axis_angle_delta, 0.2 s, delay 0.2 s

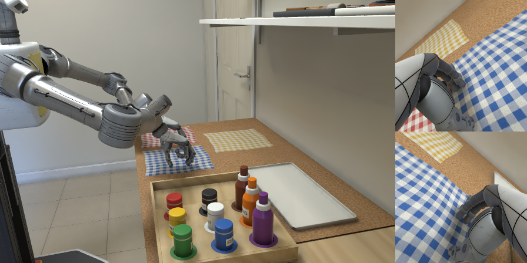R 600 -131 29, 1 -1 -100, 100 -7 1, 51, tips 13 18 134, 26 84 135, 7 85 135, -11 44 71. L 612 69 26, 1 0 -100, -100 6 -1, 56, tips 13 -14 134, 25 -86 135, 6 -87 135, -11 -87 131. Base. Camera 375 -1354 568, 23 92 -32, 97 -26 -4

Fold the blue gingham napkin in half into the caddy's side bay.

right position: 0.0 0.0 -0.4; rotation: 0.67 -0.75 -0.02 0.2; gripper: 5.0; thumb: 0.0 0.0 0.0; index: 0.0 0.0 0.0; middle: 0.0 0.0 0.0; ring: 0.0 0.0 0.0
left position: 0.0 -0.1 -0.1; rotation: -0.60 -0.68 -0.42 0.1; gripper: 5.0; thumb: 0.0 -0.3 0.0; index: 0.0 0.1 0.0; middle: 0.0 0.3 -0.1; ring: 0.0 0.0 0.0
base: 0.0 0.0 0.0
